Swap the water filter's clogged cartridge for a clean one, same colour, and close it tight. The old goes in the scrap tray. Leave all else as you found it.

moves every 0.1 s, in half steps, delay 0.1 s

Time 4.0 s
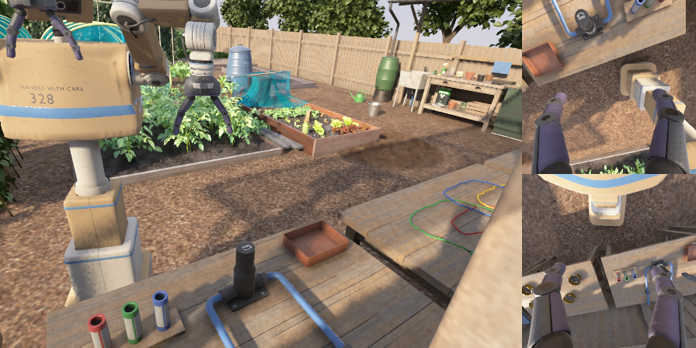C526 R366520451500600500596500527126t500426646i500574647e304474477 L464564451500600500404500473126t500575646i500426647e414492473

R496484504e503488494 L496486504e503488497
L497490503
R496496501
hold
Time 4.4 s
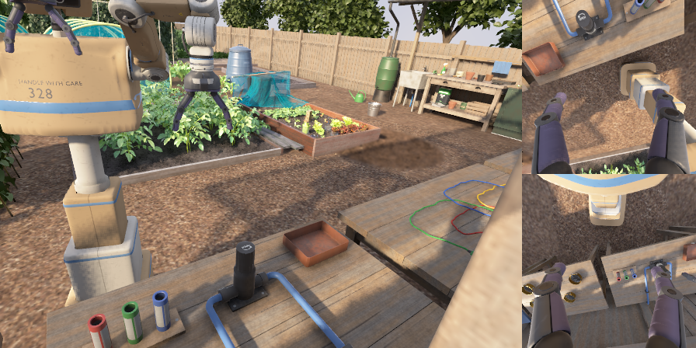C526 R366518451500600500596500527126t500426646i500574647e304470477 L464562451500600500404500473126t500575646i500426647e414489473

hold
hold
B501502501
B504507504
B507515508
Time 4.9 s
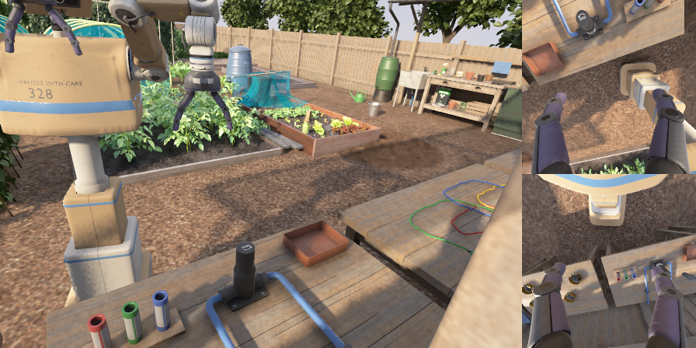C526 R366518451500600500596500527126t500426646i500574647e304470477 L464562451500600500404500473126t500575646i500426647e415489473

B511524512
B514531516
B518538520
B521546524
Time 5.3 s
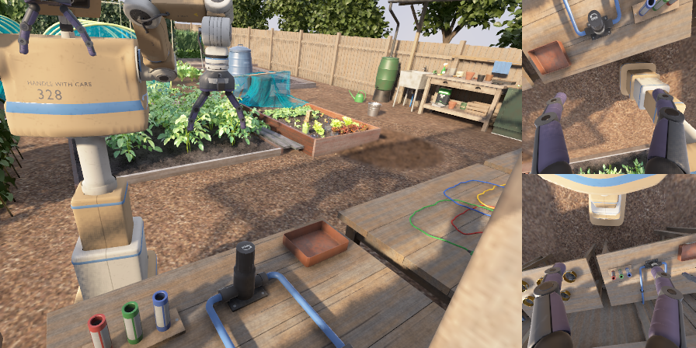C526 R378518450500600500595500531126t500426646i500574647e316470473 L476562453500600500405500470126t500575646i500426647e427489474

B523550527
B525555529
B526558531
B527562532
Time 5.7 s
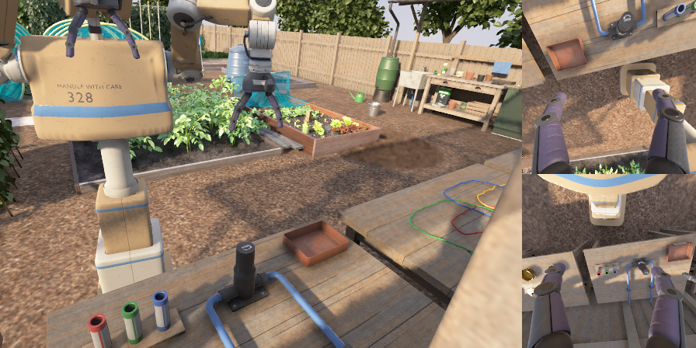C526 R407518450500600500592500538126t500426646i500574647e343470469 L504562461500600500407500462126t500575646i500426647e453489478

B528562533
B528563533
B528563533
B527561532
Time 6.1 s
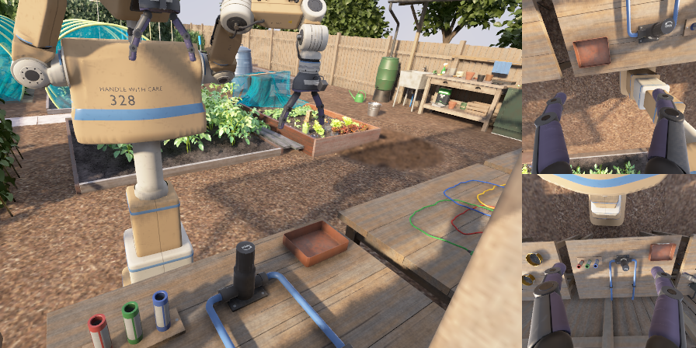C526 R444518454499600500588500547126t500426646i500574647e377470466 L539562475500600500412500453126t500575646i500426647e486489486

B526557530
B524553528
B523549526
B520542522
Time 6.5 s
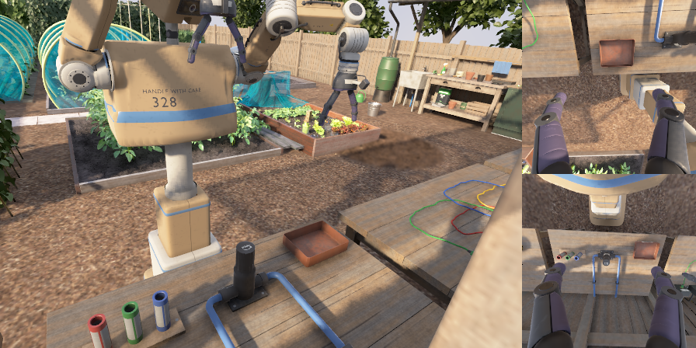C526 R476518461500600500583500555126t500426646i500574647e408470466 L569562490500600500416500445126t500575646i500426647e515489496

B516536518
B513529515
B510521511
B506512507
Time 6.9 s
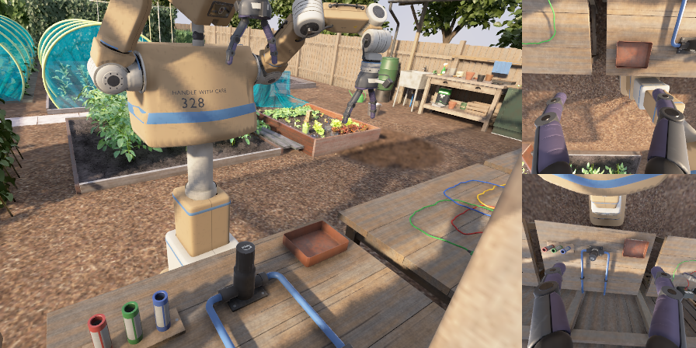C526 R497518466499600500580500560126t500426646i500574647e428470468 L588562501500600500420500440126t500575646i500426647e533489504

hold
hold
hold
hold
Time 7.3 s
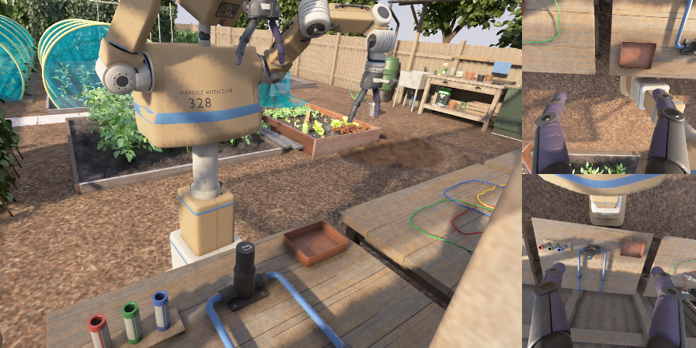C526 R500518467500600500579500561126t500426646i500574647e432470468 L591562503500600500420500439126t500575646i500426647e536489505

hold
hold
hold
hold
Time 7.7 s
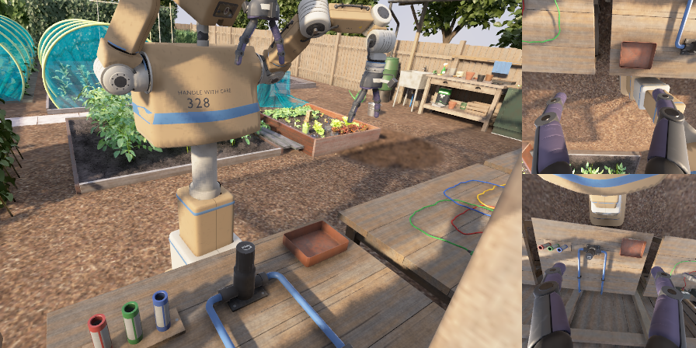C526 R501518468499600500579500561126t500426646i500574647e434470468 L592562504500600500420500439126t500575646i500426647e538489506

R493500498501500501500t500501500i500499500 L497498503504500499500t500499500i500501500
R495510491510506505500t500512500i500488500 L521512514523504498500t500488500i500512500e523514501
R498524480517512509500 L550526525544506495500e538528500
R501536469526518514500t500511500i500489500 L578532526560504485500t500489500i500511500e546550490
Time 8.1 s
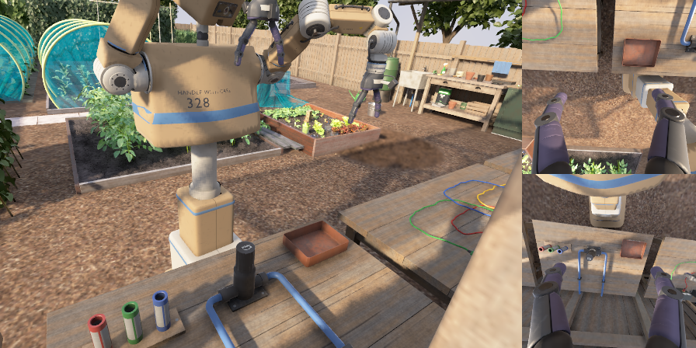C526 R500519467498600503580500559126t500428646i500571647e434471466 L593563505500600508420505441126t500572646i500429647e539490506

R500546465533522518500t500507499i500490499 L598532526572500474500t500493499i500510499e552580479
R496548466533524521500t500506500i500489500 L604526524578494458500t500494500i500511500
R493548469533524521500t500505500i500489500 L600524525583490445500t500495500i500511500
R490548471533526521500t500506500i500488500 L578528528582492435500t500494500i500512500
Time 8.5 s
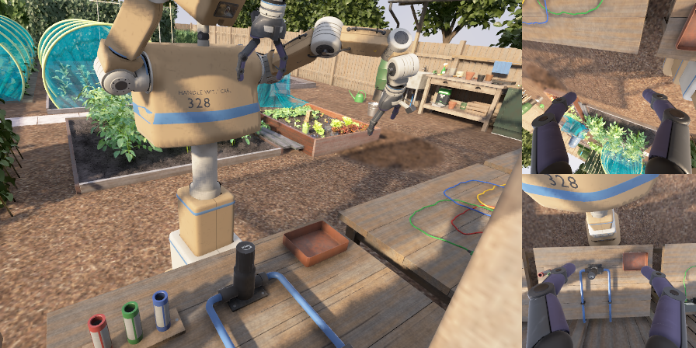C526 R501529460487596527589499546098t500442646i500556647e440478451 L615570512516582556425547453098t500559646i500444647e550506502

R488550473533526521500t500507500i500490500 L555538533582496429500t500493500i500512500
R488552473533526521500t500508500i500496500 L531546531581508428500t500492500i500512500
R490554474533528521500t500508500i500496500 L516552529582522429500t500492500i500512500
R490550474532528520500t500508500e512564448 L501548516577538434500t500492500i500505500
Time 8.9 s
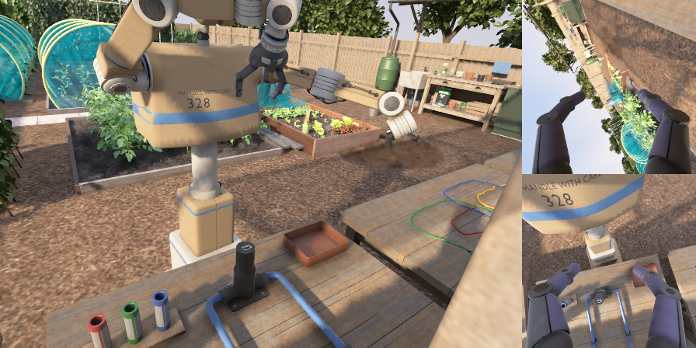C526 R500540454480582553596505528079t500449646i500544647e444489436 L630577519540521589462592495077t500551646i500457647e552541498

R488552476530530518500t500501500i500491499 L488550508577552436500t500492500i500505500
R490550477528530518500t500516498i500469493 L474544489569566445500t500492500i500503500
R488550476526530519500t500502500i500501500 L463544472561578451500t500495500
R487552471525532518500i500507501 L447546454554590458500t500490499i500518497
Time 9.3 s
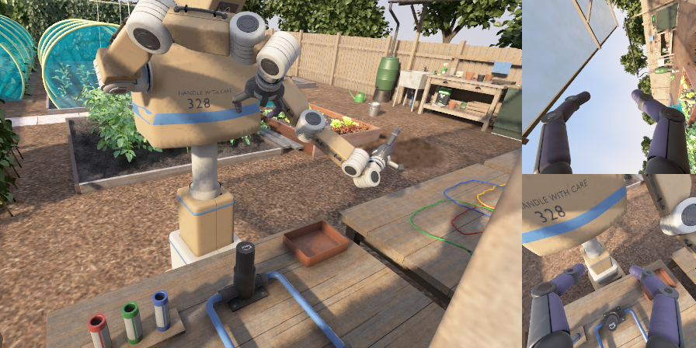C526 R499551449483564575598515509061t500457646i500535646e443502424 L630586520561454564514586549060t500541646i500464647e543577508

R490552471521534516500 L434548444545598469500t500496500i500501500
R490552471518534516500e484556465 L420550438535602479500t500487498i500517496
R490548474511532515500i500503500e485544473 L413550439523602490500t500501500i500492501
R491546473504532513500e483534475 L406550443515602502500t500502500
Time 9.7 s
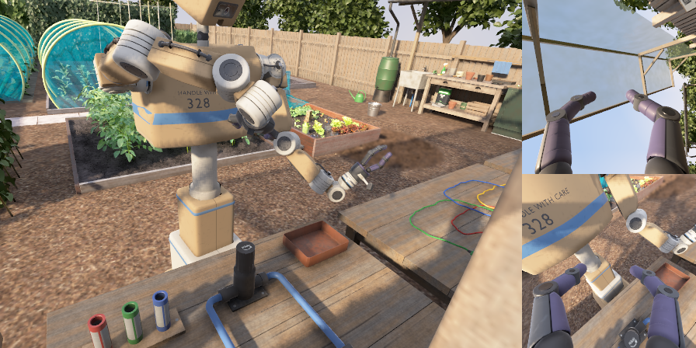C526 R498562443496549587595529488066t500458646i500540647e439514414 L617596506568426497568560543043t500533646i500473646e528600532

R493546471500530511500 L403548445512600513500
R491546473494528511500 L400546448508600523500
R491546473487526509500 L400542451506600533500
R492546474478522509500 L398538452507598543500
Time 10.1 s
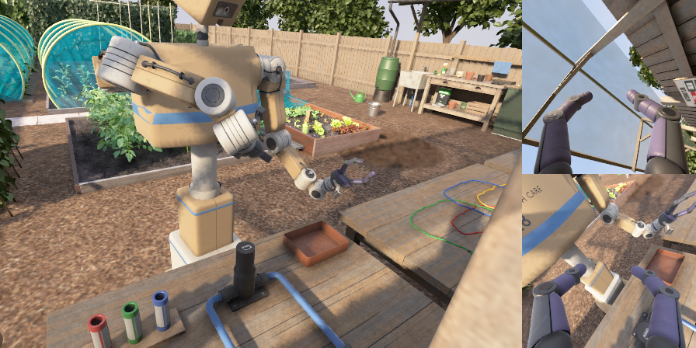C526 R497573436512549587587538467068t500458646i500542647e433520408 L597608493552433446575565491051t500534646i500467646e522606556

R494546476473518509500 L399534450508596550500
R494544476466514507500 L399528447511592558500
R492544477461510508500 L400524445515588566500
R492544477460506510500 L403520443520580572500
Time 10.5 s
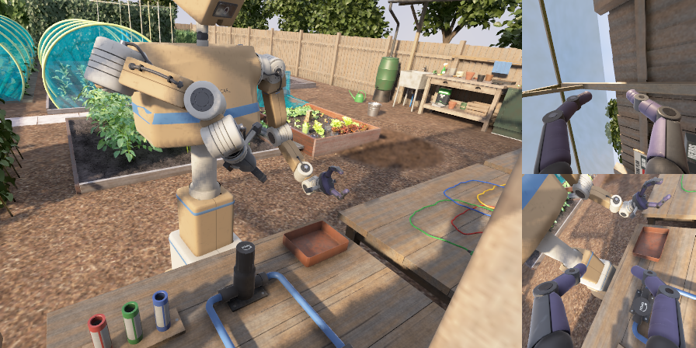C526 R496584430520565573578535448068t500458646i500542647e428520406 L575617482524451416526586457052t500535646i500466647e525604571

R494546479457502510500e518490511 L402516438526574575500
R494544479457500510500e524496514 L400514437531566575500
R494544479459500511500 L396512435538560576500
R494546479457500513500 L393510435548552575500e492508477
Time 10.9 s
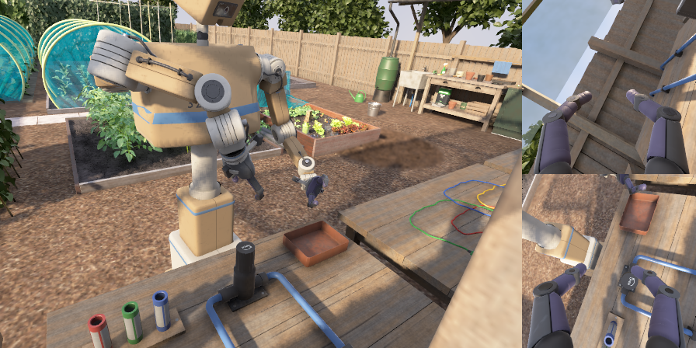C526 R496595424516585550575522437068t500458646i500542647e431517408 L554622468496472404455586477052t500535646i500466647e529602574

R494546479459500511500 L392508439554542573500e486510470
R494546479460500513500e539512521 L387508446558532569500
R494544479463502513500e542524521 L388508456563522562500
R495542480467504512500e537528520 L395510472569512554500
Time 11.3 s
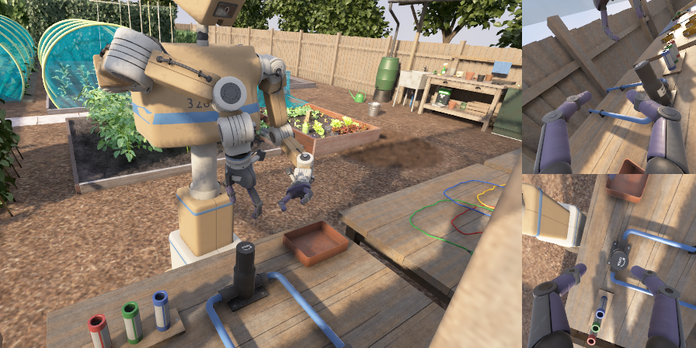C526 R495606418508597522573509433068t500458646i500542647e437517412 L530626455473500404415548524052t500535646i500466647e525604570

R495536483471506510500 L410510488565504543500
R495524491481506506500 L439508499546500526500
R497510497491504503500 L470502503524498511500
R497504500496502501500 L487500504510498505500
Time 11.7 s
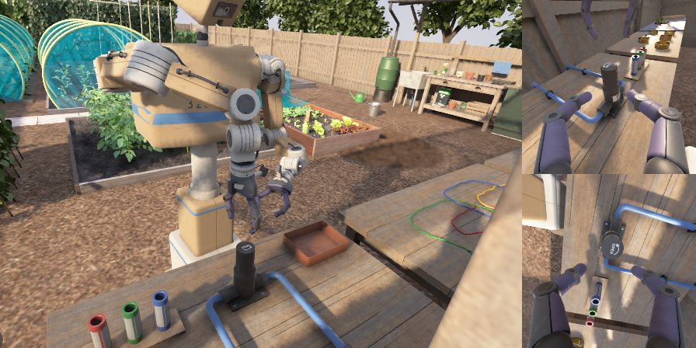C526 R494615414501600502570501429068t500458646i500542647e444522415 L511629452464531412408504539052t500535646i500466647e519606566

hold
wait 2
L497496500
R496496501
R494494503
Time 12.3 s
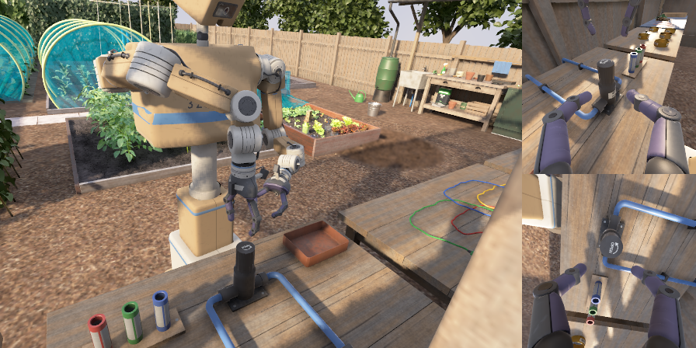C526 R494616414500600500570500428068t500458646i500542647e444522416 L510630452464534413408500539052t500535646i500466647e519606565

hold
hold
hold
R503522506500520500500
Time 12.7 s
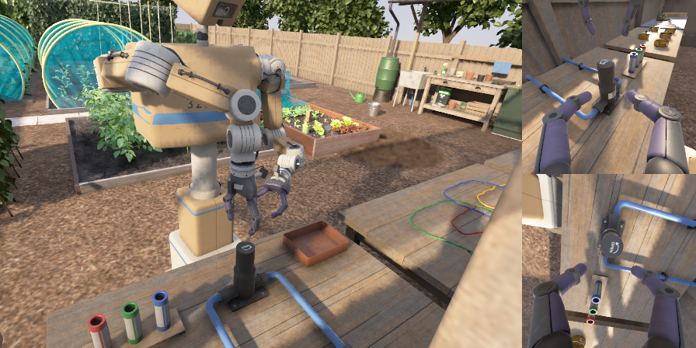C526 R494615414500600500570500428068t500458646i500542647e444522416 L510630452464534413408500539052t500535646i500466647e519606565

R510550507500542500500e517560503
R514576509500562500500 L499498501
R517588509500572497500e519604518
R512580508499566499500e512612524
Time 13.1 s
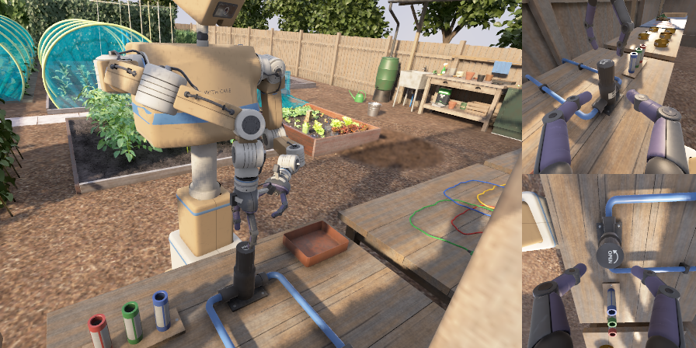C526 R497628415500600500541500409068t500458646i500542647e447532417 L510630452464534413408500538052t500535646i500466647e519606565

R498564504500552500500t500505500i500495500e506594524
R491542503500534500500e502560517
R493520501499518499500t500505500i500495500e503528509
R496508501499508499500t500505500i500495500e501512504
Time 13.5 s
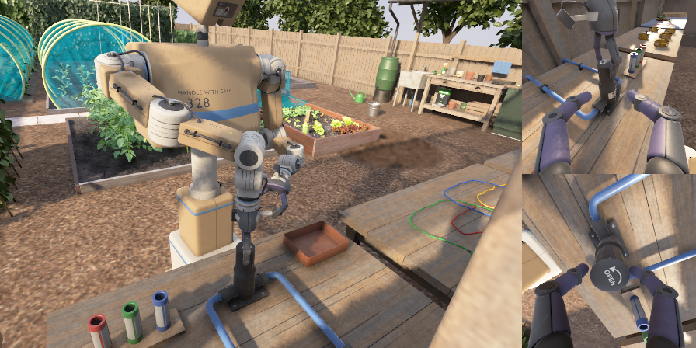C526 R497640416500600501508501400060t500462646i500538647e449551421 L510630452464534413408500539052t500535646i500466647e519606565

Rt500505500i500495500
Rt500505500i500495500
Rt500505500i500495500
Rt500505500i500500499
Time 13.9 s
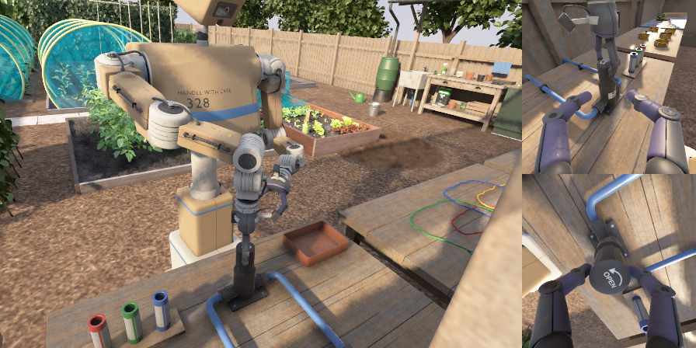C526 R497641416500600500506500400051t500467646i500534647e448553422 L510630452464534413408500539052t500535646i500466647e519606565

R497498503500496500500t500510498i500486497
R497498503500478500500t500527490i500461485
R497496500499454499500t500540480i500443467
R499496501499424499500t500543477i500440462
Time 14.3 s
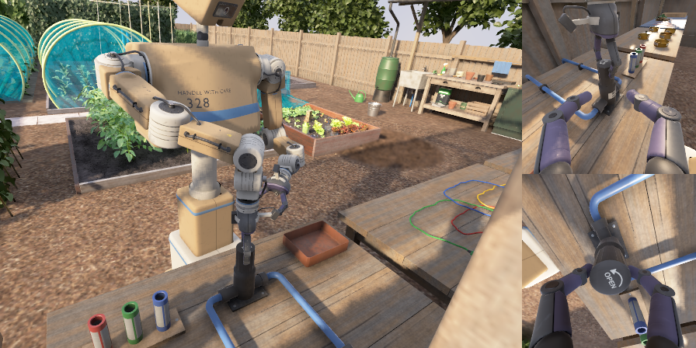C526 R497641416500600500517500401046t500470646i500533646e449553422 L510630452464534413408500539052t500535646i500466647e519606565

R499496501500398500500t500544477i500440461
R499494501500386500500t500543477
R499494501500386500500
R500494503500386500500
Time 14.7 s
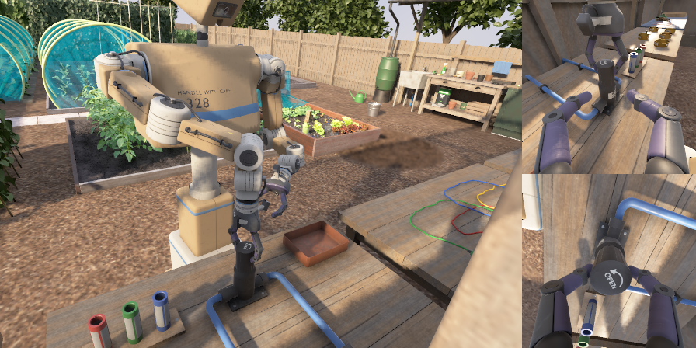C526 R497641416500600500580500440045t500471645i500532646e449550421 L510630452464534413408500539052t500535646i500466647e519606565

R500494503500388500500e508474503
R500494503500384500500
R500494503500384500500
R500494506500384500500
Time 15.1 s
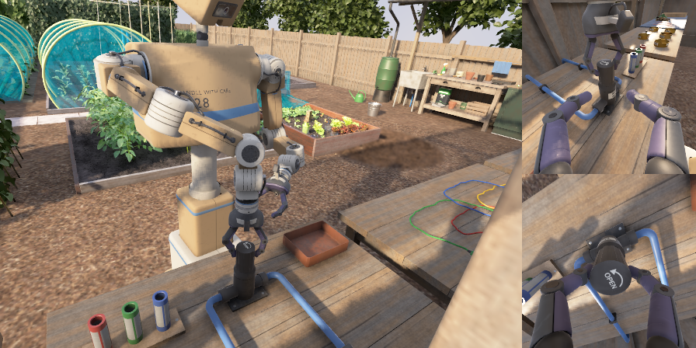C526 R497641415500600500598500520045t500471645i500532646e450545421 L510630452464534413408500539052t500535646i500466647e519606565

R500494506500386500500
R500494506500388500500
R498494507500384500500e508488506
R498494507500384500500e507496505
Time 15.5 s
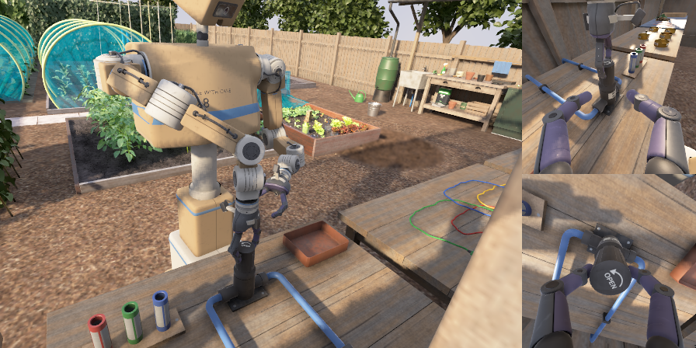C526 R497641415500600500550500587045t500471645i500532646e451541421 L510630452464534413408500539052t500535646i500466647e519606565

R498494507499384501500e503504506
R495494507499386501500
R495496507500384500500e506498503
R495496507500386500500e503502503
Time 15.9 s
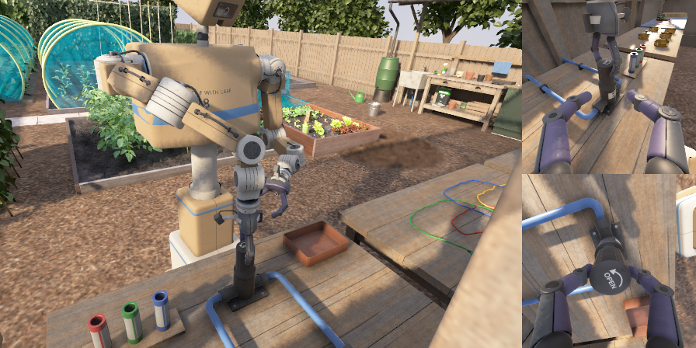C526 R498641415500600500466500594045t500471645i500532646e451540421 L510630452464534413408500539052t500535646i500466647e519606566

R494494505500386500500e504502502
R494494505500388500500e501504501
R496496504500386500500e504502504
R494496503500386500500e501500504
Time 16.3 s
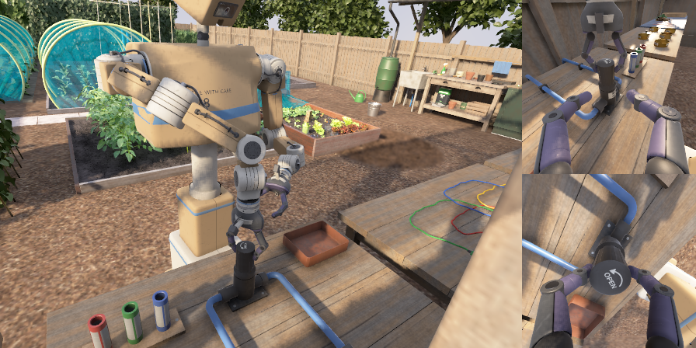C526 R498641415500600500407500536045t500471645i500532646e451540422 L510630452464534413408500539052t500535646i500466647e519606566

R494494503499386499500e501502499
R494494503499384499500e501504499
R493496501500386500500e504500502
R494496500500386500500e504502502
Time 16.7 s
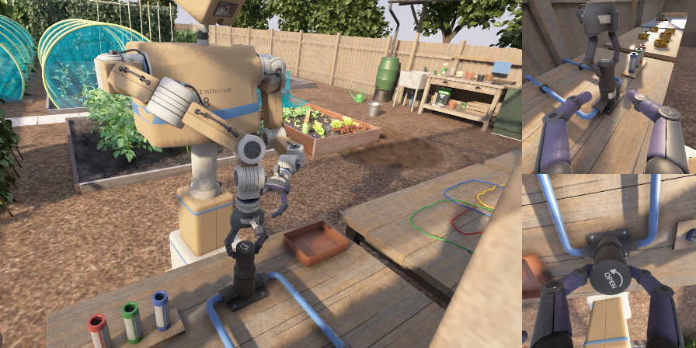C526 R498641416500600500412500453045t500471645i500532646e451540422 L510630452464534413408500539052t500535646i500466647e519605566

R496494501500386500500
R497494500500386500500
R497494500499388499500t500534485i500450475
R497494500499398499500t500512497i500481496
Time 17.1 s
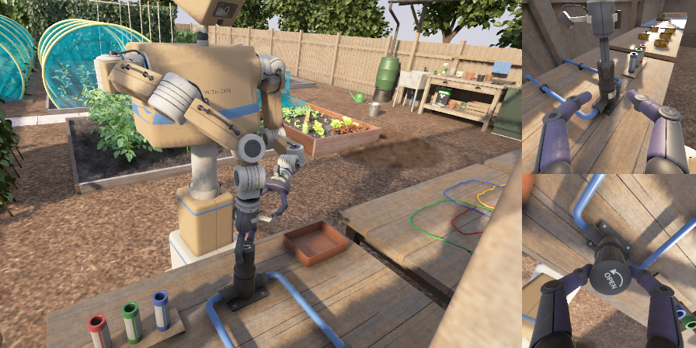C526 R498641416500600500478500403045t500471645i500532646e452538423 L510630452464534413408500539052t500535646i500466647e519606565

R499496499500418500500t500499500i500501500
R499496499500454500500t500497500i500503500
Rt500496500i500505500
R499496501500498500500t500492500i500507500
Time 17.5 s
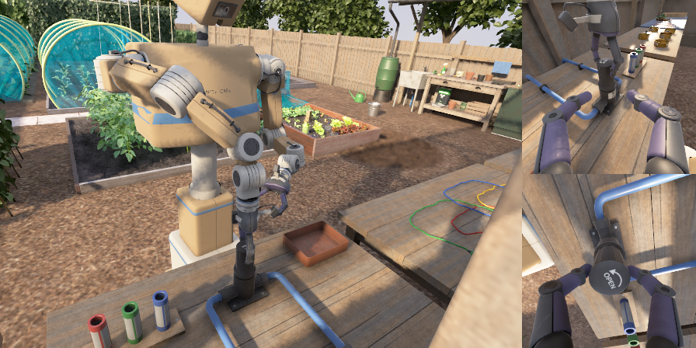C526 R498640416500600500527499404051t500467646i500534646e454534424 L510630452464534413408500539052t500535646i500466647e519606565

Rt500492500i500505500
R496498501t500495500i500502500
R496498501501508499500t500499500
R496498501501540499500
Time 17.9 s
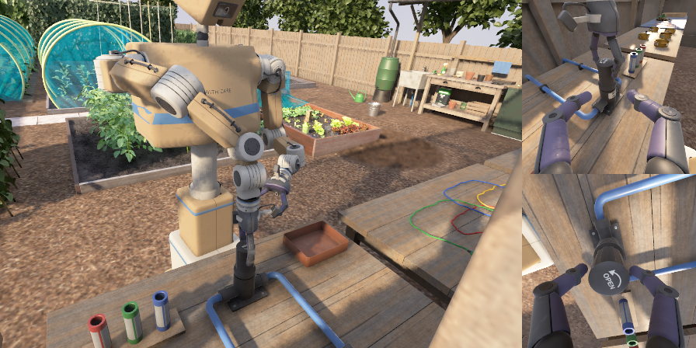C526 R498640415500600500526500404063t500460646i500539646e454534424 L510630452464534413408500539052t500535646i500466647e519606565

R496498501500576500500
R496498501500602500500
R496496501500612500500
R497498503500614500500
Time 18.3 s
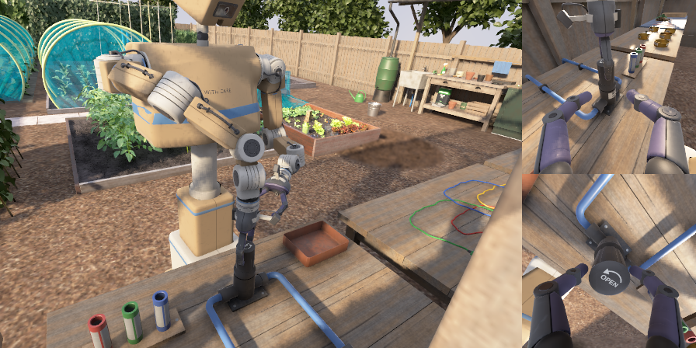C526 R498640415500600500467500406063t500460646i500539646e452537422 L510630452464534413408500539052t500535646i500466647e519606565

R497498503500618500500
R497496500500618500500
R496496501500620500500
R496498501500620500500
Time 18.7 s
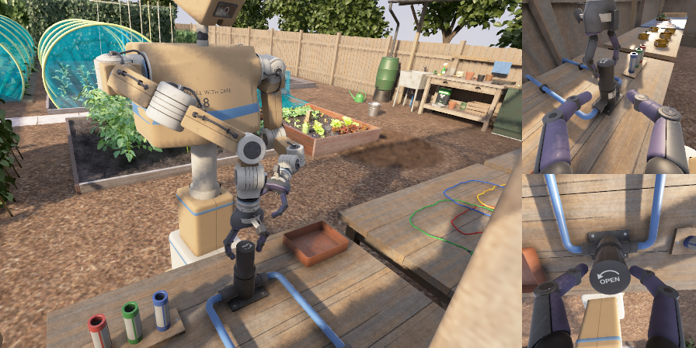C526 R498640416500600500406500466063t500460646i500539646e451542421 L510630452464534413408500539052t500535646i500466647e519606565

R496498501500618500500
R497498503500618500500
R497498503500616500500
R496498501500618500500
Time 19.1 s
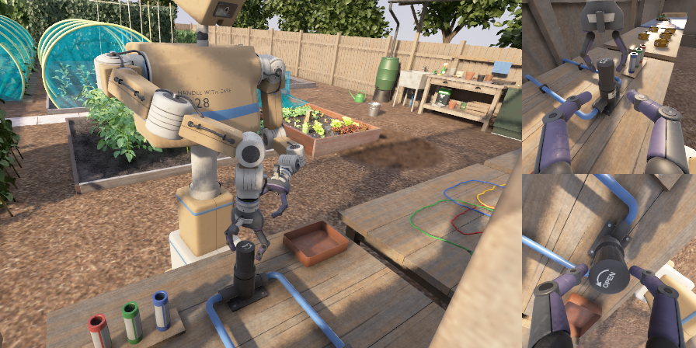C526 R498640416500600500414500551063t500460646i500539646e449547421 L510630452464534413408500539052t500535646i500466647e519606565

R496496501500618500500
R496498501500618500500
R496498501500620500500
R497496503500618500500
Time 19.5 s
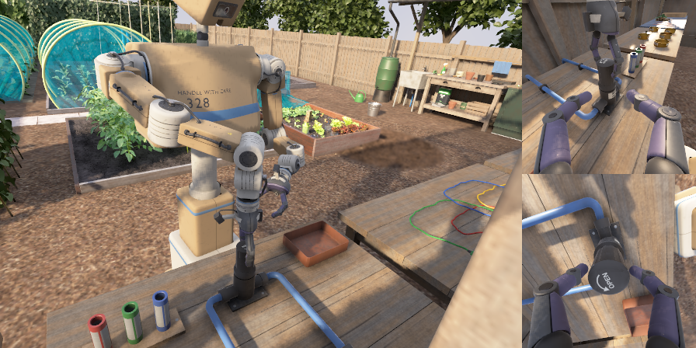C526 R498640415500600500486500599063t500460646i500539646e448552421 L510630452464534413408500539052t500535646i500466647e519606565

R497496503500616500500e503506506
R497498503500616500500e504498504
R497498500500618500500
R497496500500618500500e501498504
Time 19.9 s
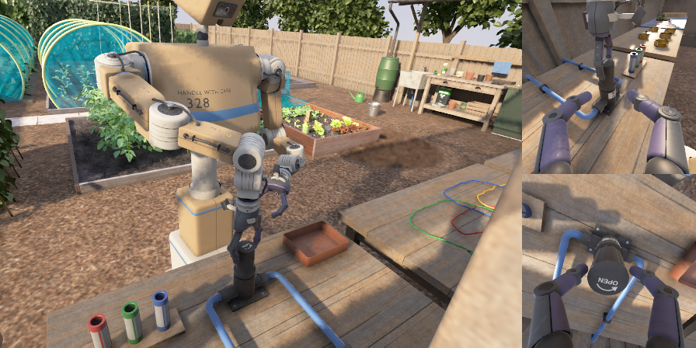C526 R498640416500600500567500574063t500460646i500539646e448553422 L510630452464534413408500539052t500535646i500466647e519606565

R497496503500618500500
R497496503500620500500e500496503
R494498503500620500500
R496498501499620499500e499496499
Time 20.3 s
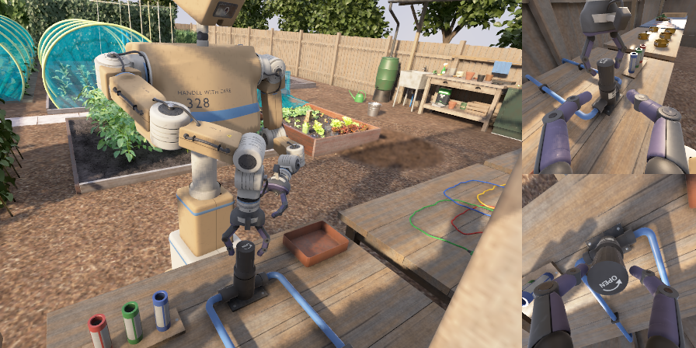C526 R498640415500600500600500494063t500460646i500539646e449553422 L510630452464534413408500539052t500535646i500466647e519606565

R496498501500618500500
R496496501500618500500e504498504
R497498503500616500500
R496496501499604499500
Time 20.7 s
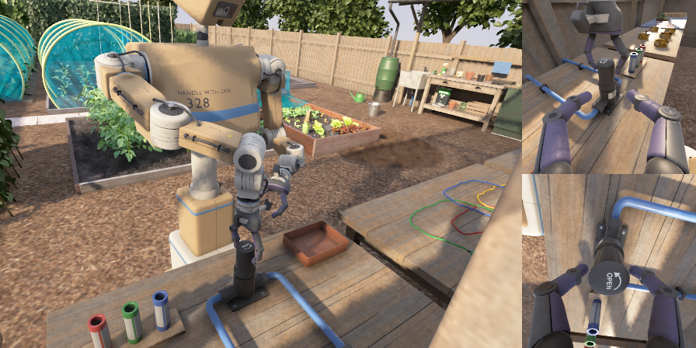C526 R498640415500600500559500419063t500460646i500539646e449553422 L510630452464534413408500539052t500535646i500466647e519606565

R494498503500586497500t500505500i500495500
R496498501501554499500
R496498501500526500500t500505500i500495500
R497496503500510500500t500505500i500495500
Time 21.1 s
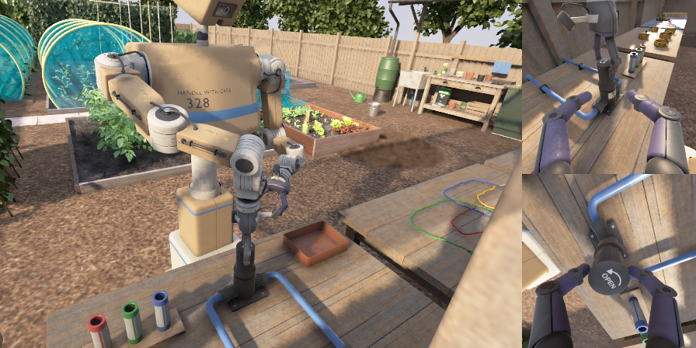C526 R498640415500600500509500400055t500464646i500535646e448556422 L510630452464534413408500539052t500535646i500466647e519606565

Rt500505500i500495500
Rt500505500i500495500
Rt500508499i500488498
R496496501500494500500t500525492i500463486
R496496501500468500500t500540481i500445468
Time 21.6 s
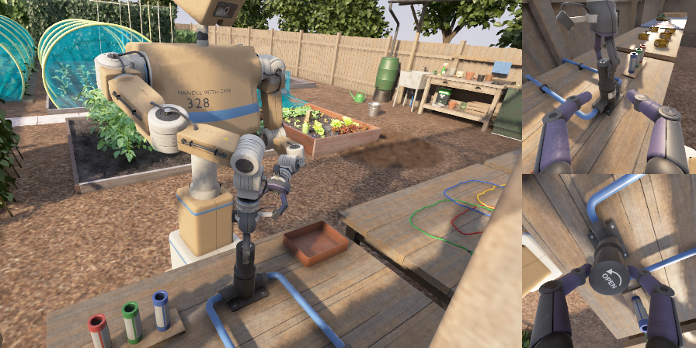C526 R498640415500600500506500400049t500468646i500533647e448556423 L510630452464534413408500539052t500535646i500466647e519606565

R497496503499436499500t500544477i500442462
R497496503499412499500t500544477i500441461
R497496500500396500500
R497494500500388500500e511480500
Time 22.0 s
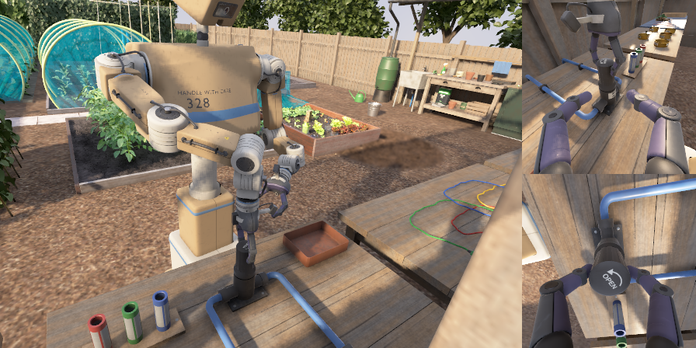C526 R498640416501600500547500412045t500470645i500531646e448555422 L510630452464534413408500539052t500535646i500466647e519606565

R499494501500388500500
R499496501500386500500
R499496501500386500500
R499494501499388499500
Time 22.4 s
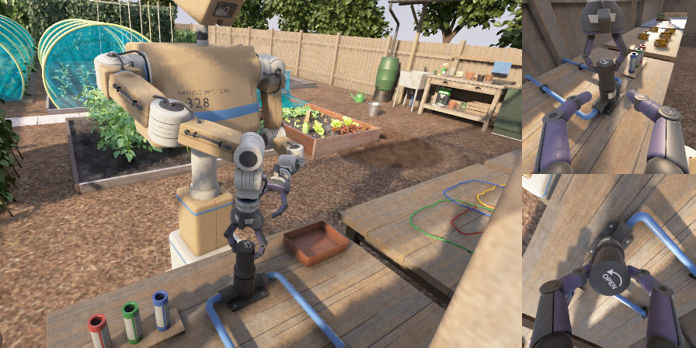C526 R497640416500600500597500476045t500470645i500531646e449551421 L510630452464534413408500539052t500535646i500466647e519606565

R499494501499388499500e507474496
R500496503500390500500
R500494503500386500500
R500494503500386500500
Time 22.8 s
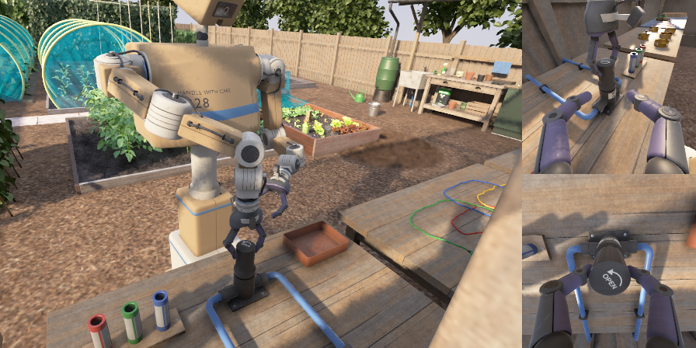C526 R497640415500600500583500556045t500470645i500531646e449546421 L510630452464534413408500539052t500535646i500466647e519606565

R500496503500386500500
R500494503500386500500
R498494504499388499500
R498496504499388499500
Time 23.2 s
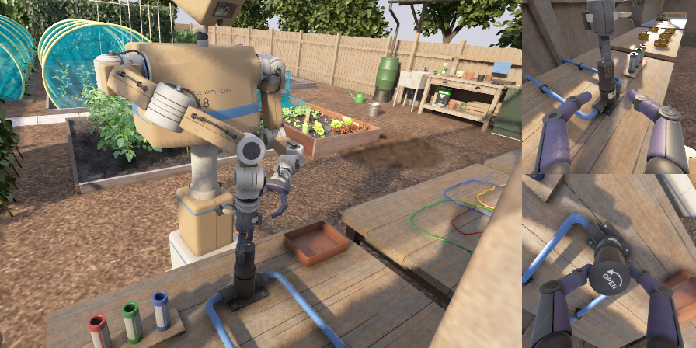C526 R497640415500600500513500599045t500470645i500531646e451542421 L510630452464534413408500539052t500535646i500466647e519606565

R498496504500388500500e508494506
R498494504500388500500e504500504
R498496504500386500500e503500506
R497496506499388499500e503500500
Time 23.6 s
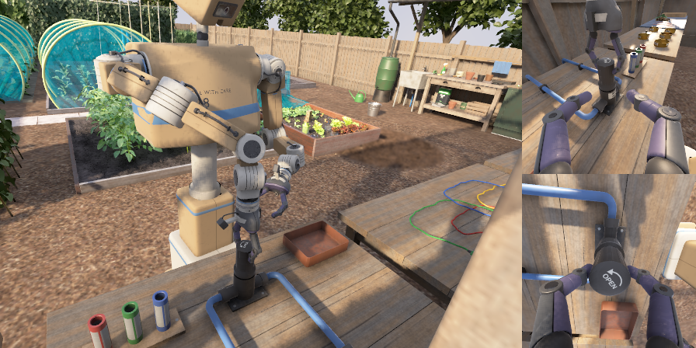C526 R498640415500600500434500575045t500470645i500531646e451540421 L510630452464534413408500539052t500535646i500466647e519606565

R497494506499390499500e501504499
R496496504500388500500e501506501
R496496504500388500500
R496494504500388500500e506498503
